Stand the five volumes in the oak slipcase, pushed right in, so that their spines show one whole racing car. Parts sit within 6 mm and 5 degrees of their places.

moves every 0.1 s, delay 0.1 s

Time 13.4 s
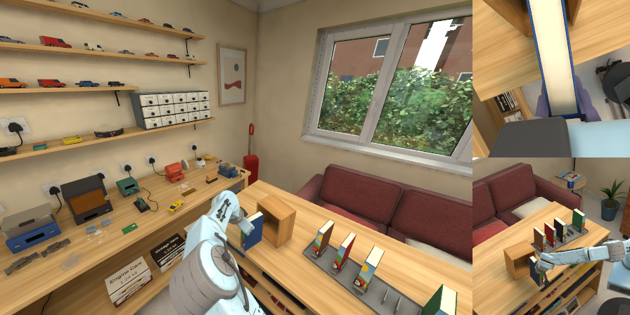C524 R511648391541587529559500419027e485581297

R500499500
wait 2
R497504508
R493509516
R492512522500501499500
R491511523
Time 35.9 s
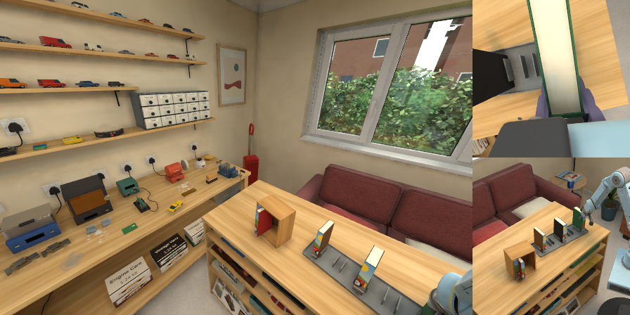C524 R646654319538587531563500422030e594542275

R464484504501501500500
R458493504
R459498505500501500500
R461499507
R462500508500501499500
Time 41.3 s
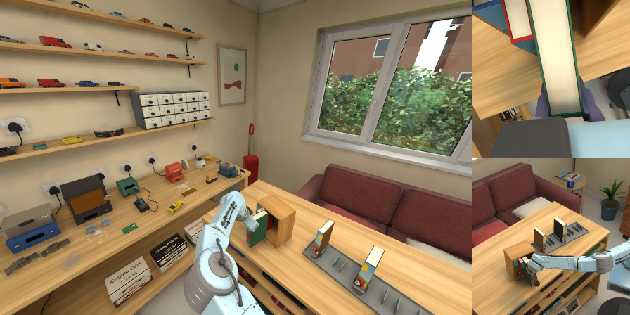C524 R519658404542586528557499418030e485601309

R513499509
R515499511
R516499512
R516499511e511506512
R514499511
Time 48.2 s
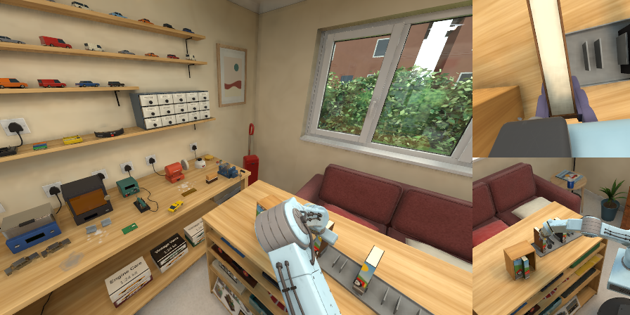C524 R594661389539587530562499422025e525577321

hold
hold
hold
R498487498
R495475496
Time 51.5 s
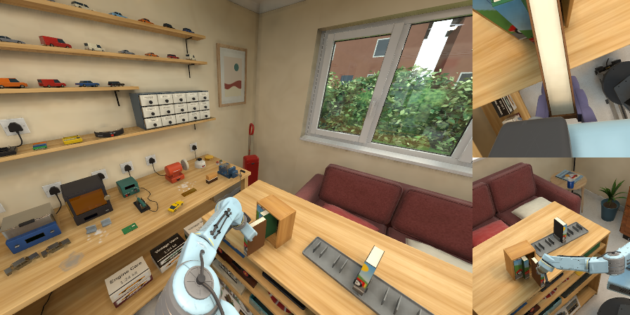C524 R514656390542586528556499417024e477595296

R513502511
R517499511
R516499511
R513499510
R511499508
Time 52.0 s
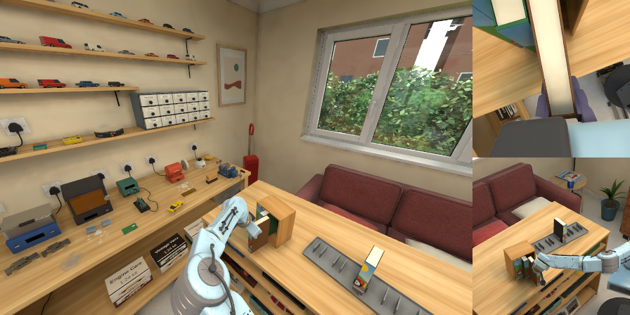C524 R521658396542586528556499417024e481597303

R510499507
R511499507
R513499509e507505509
R515499511500500499500
R516499512
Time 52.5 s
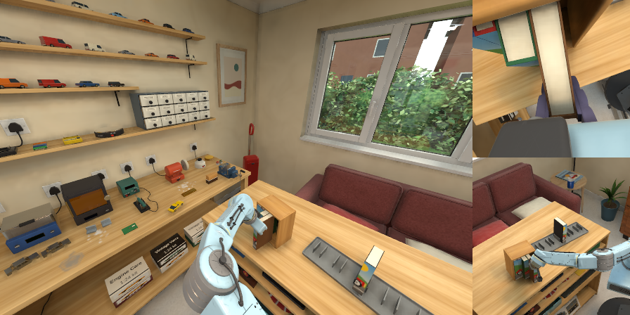C524 R527658401542586528556499417024e486598308

R515499511
R513500510
R513500510
R511500509
R510501508
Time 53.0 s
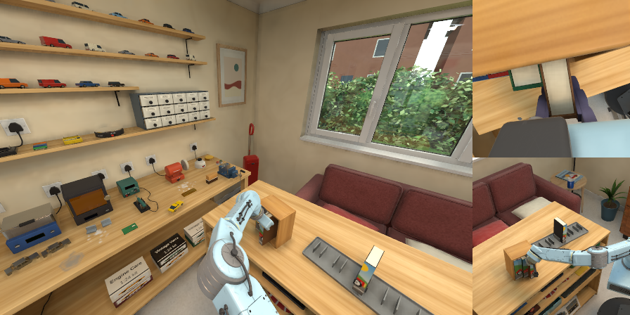C524 R535658407542586528556499417024e492600314

R506501505
hold
hold
R500500500
hold
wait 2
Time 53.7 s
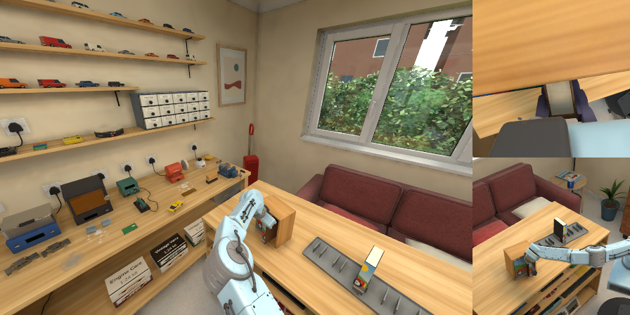C524 R538659408543586528556499417024e494600316

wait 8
R500500500500500500514
R500500500500500500513
hold
hold
R499499500
R495491499
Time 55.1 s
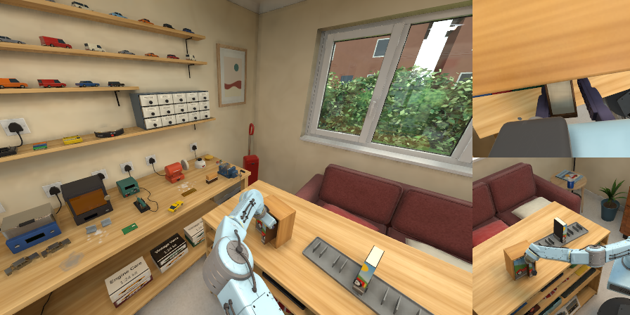C524 R538658408542586528556499417038e494600316

R490482498
R488475495
R490470493
R503466491500499500500
R519465490500499500505
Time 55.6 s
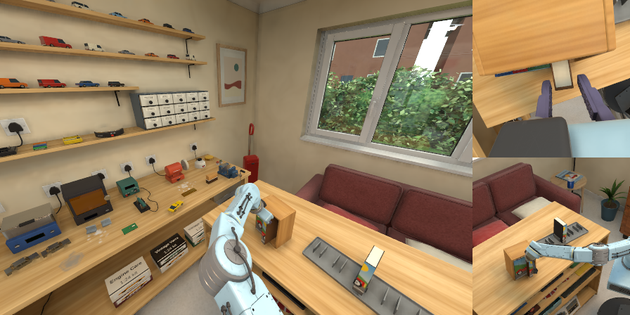C524 R533648406543586528556499417038e493594313

R532473484500498500500
R539485477500498500507e505473488
R541494471
R541500470500500500503
R541503469500500500500
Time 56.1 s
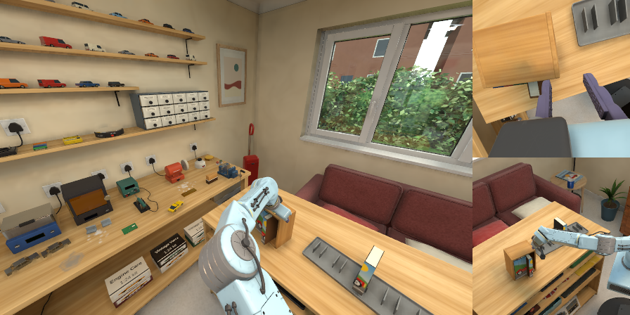C524 R550636396541586529559499419046e496579306

R541504470500499500504
R541504470
R542503471500499500503
R541504471
R542504470500500500504e527479496
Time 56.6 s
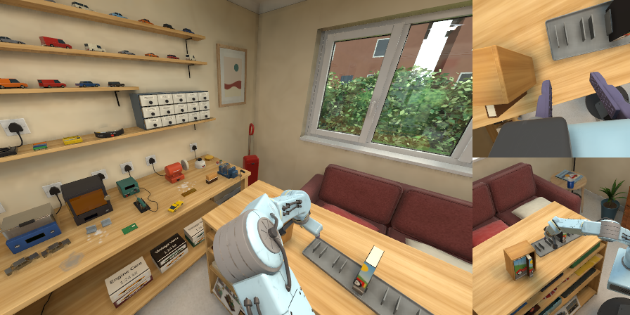C524 R572638379540586530560500420056e506565302

R541505470500500500500e530479496
R542505470500499500500e536478495
R542505470
R540505471500499500500
R537504474
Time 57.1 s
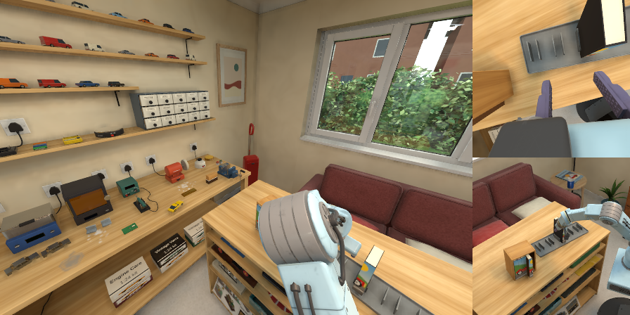C524 R595641362539586531562500421060e525552299

R533503476500500500505
R525503481
R519502486
R510501493500500500497
hold
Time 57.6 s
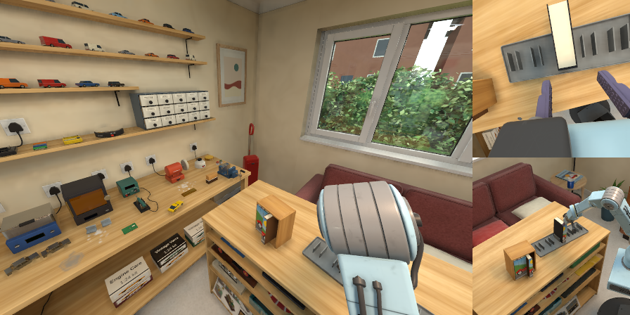C524 R611643351539586532562501422065e544544295

hold
R500500500
hold
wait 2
R505511506499500500500
R510522511498500500496
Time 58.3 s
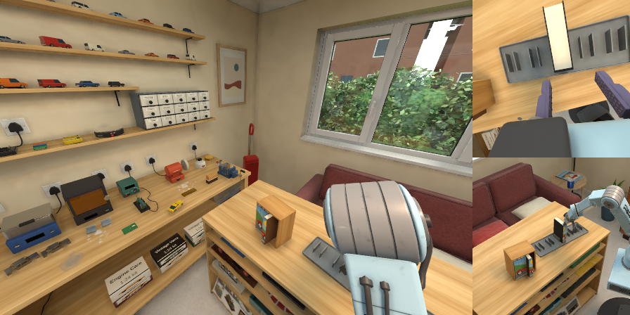C524 R612643350539586532562501422062e545544295

R513528511
R513529508500500500494
R511525506
R508519504500500500494
R506513501
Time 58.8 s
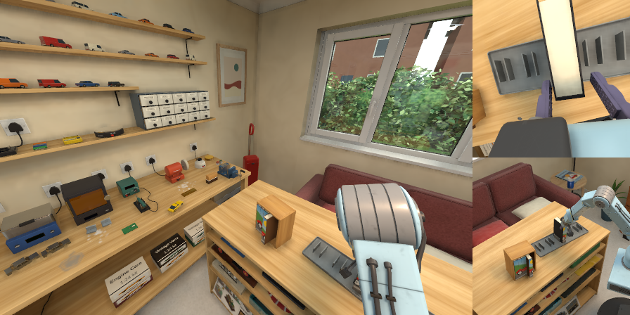C524 R618657355539587530562499422056e556551305

R506508498
R503504498
hold
hold
R500500500500500500460
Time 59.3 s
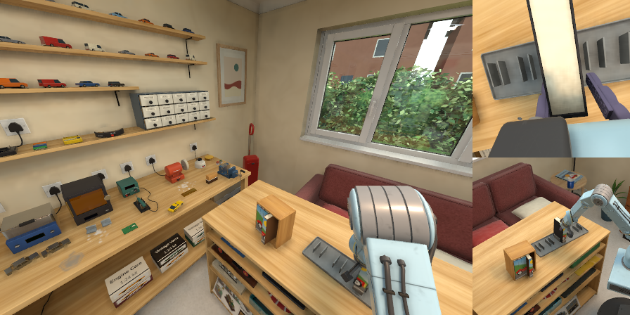C524 R620661355539587531562499422050e562553306

R500500500500500500460
R500500500500500500460
R500500500500500500461
hold
hold
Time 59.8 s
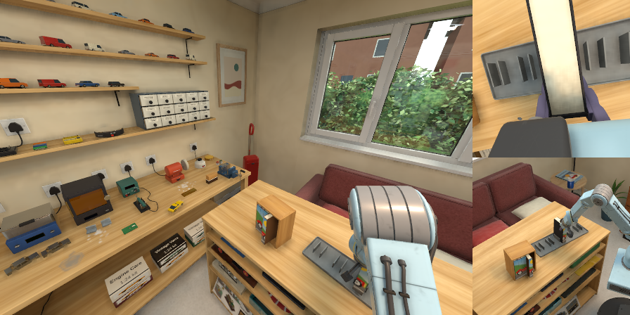C524 R620661355539587531563500422034e562553306

hold
hold
R499487499
R495474498
R484469499
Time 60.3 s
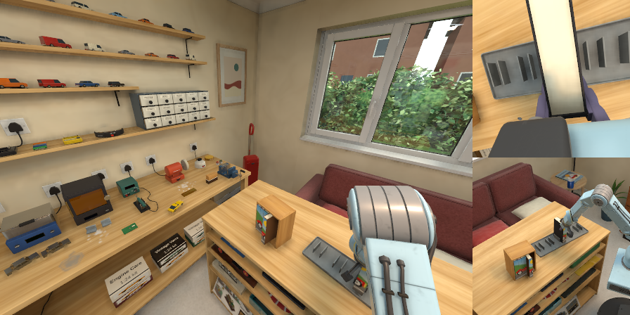C524 R620659354538587530562500422033e560552305

R473472502
R461481508
R451490512501501499500
R447497514e442513500
R446498514500501499500
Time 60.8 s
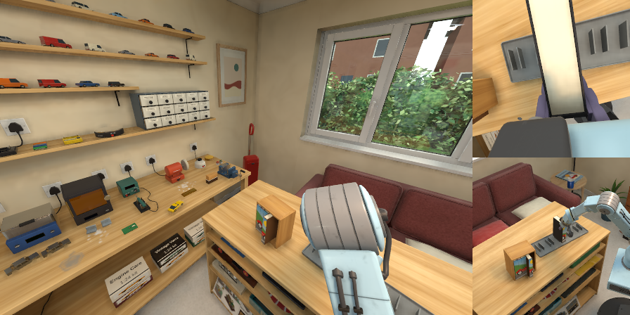C524 R603648357539587530562500421033e536550301

R448499514
R448500515500501500500
R447500514
R447499514501501499500
R448499514
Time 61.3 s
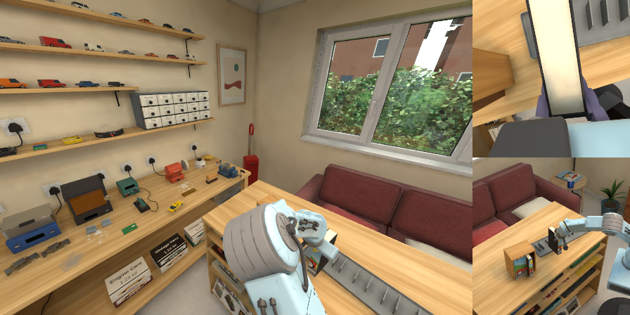C524 R574648365540587529560499420033e506561298

R447500514
R448500514500501500500e464527489
R448500514
R447500514
R448500513500501499500
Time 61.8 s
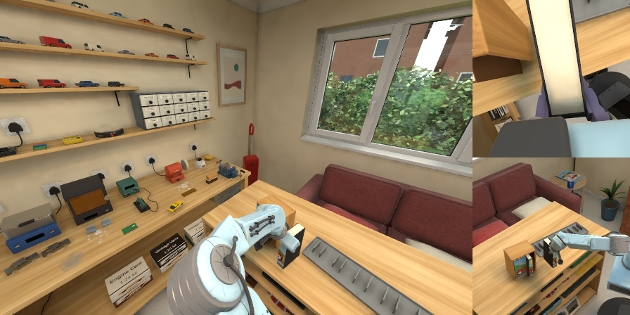C524 R545648373540587528558499419033e486574292

R452500513
R457500512
R468499508501500500500
R478499505
R489499503
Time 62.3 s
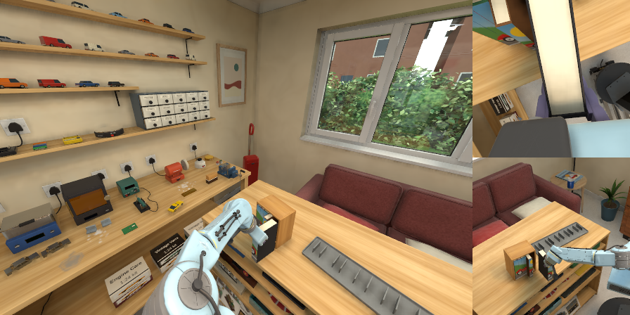C524 R521648379541587528557499418033e476584288

hold
R500499500
hold
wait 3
R499511507500501499500e497515508
R498522513
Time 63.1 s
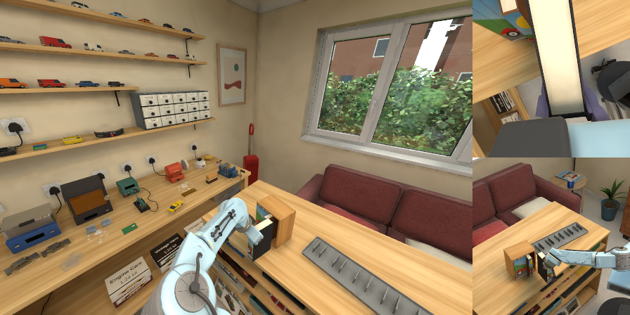C524 R518648380541587528557499418033e476585288

R498524514500501499500
R500517511500501499500
R506510511
R512503512
R517498512
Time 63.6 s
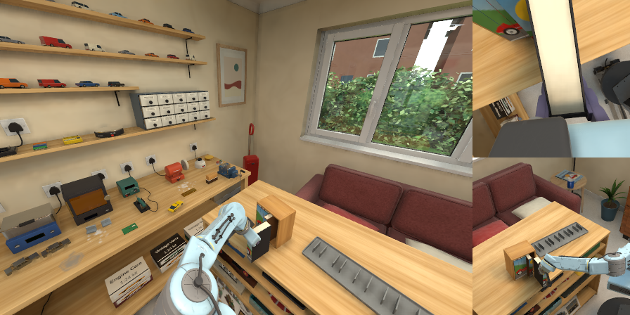C524 R519659387543587526555498417033e476595296

R516498511
R513499509
R511498507
R510499507
R511499507
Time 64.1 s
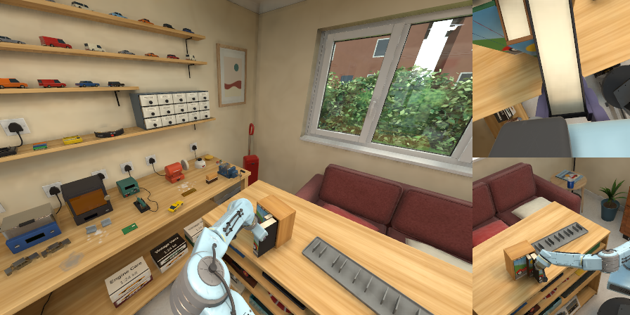C524 R526658393542587527555499417033e481595302

R514499509
R515498511
R517499511
R516499510
R515499509
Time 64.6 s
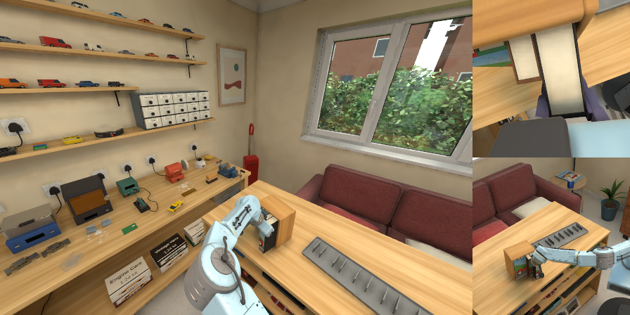C524 R534658398542587526555499417033e487595308

R514500509
R511500508
R511500507e506506507
hold
R502499501
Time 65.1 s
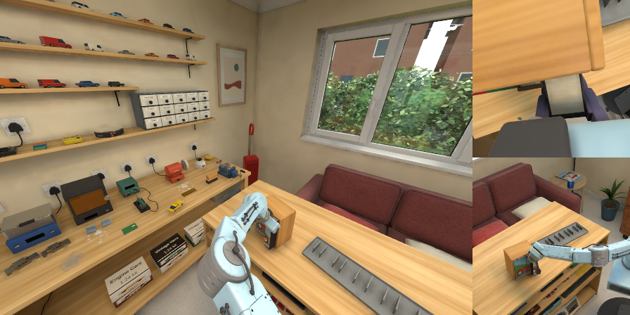C524 R541659403542587527555498417033e492597313

hold
hold
R501500500500500500515
R501500500500500500512
hold
hold
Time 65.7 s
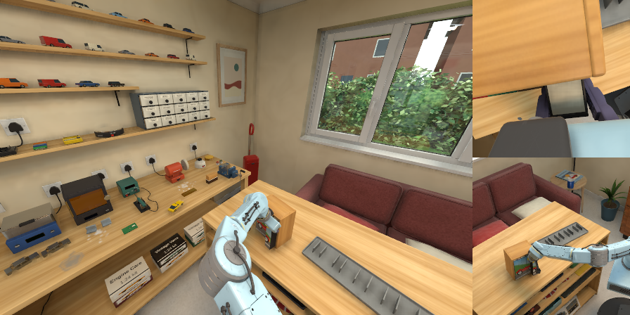C524 R541659403542587527555499417046e492597314

R496500498
R486500492
R478500488
R478500488
R489501486
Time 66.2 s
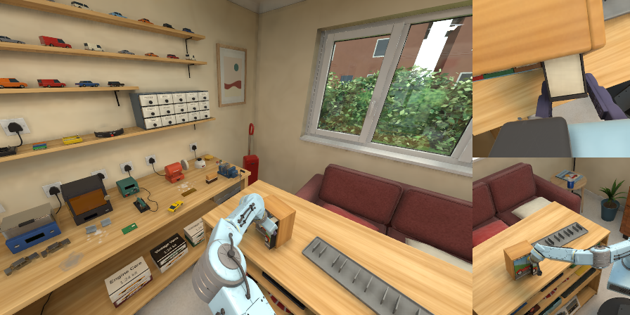C524 R536658400542587527555499417046e489596310

R502500482
R511500485
R514500495
R513500503
R512500506
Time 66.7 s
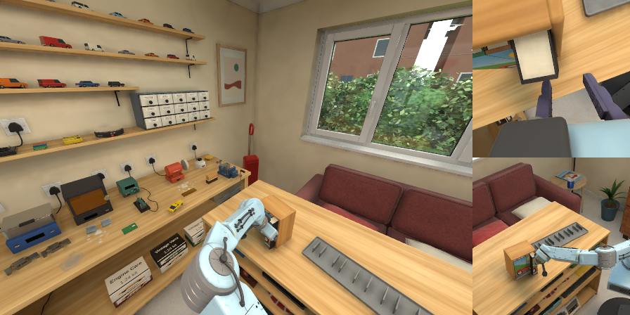C524 R537659393542587527555499417046e486593306

R511500508
R509500508
R509500507
R509500507
R508500506
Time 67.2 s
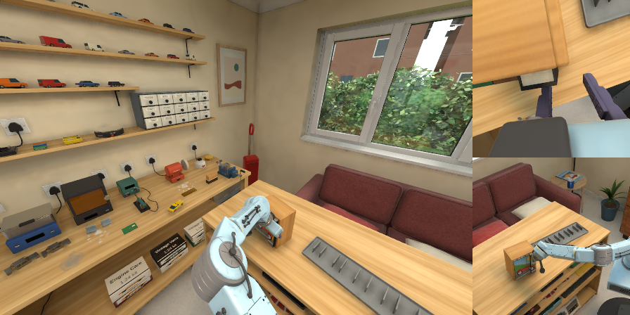C524 R543659397542587526555499417046e490593310

hold
hold
hold
R490498493501500499505
R477494486501500499512
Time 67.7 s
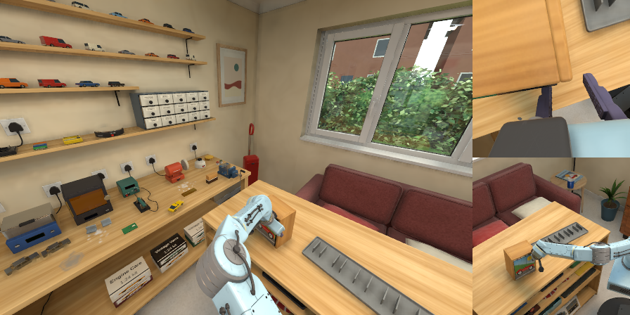C524 R544658398542587526555498417046e492593311

R463488483500500500500e476498477
R457485484500501500514
R457485486
R460486489500500500508
R470489492
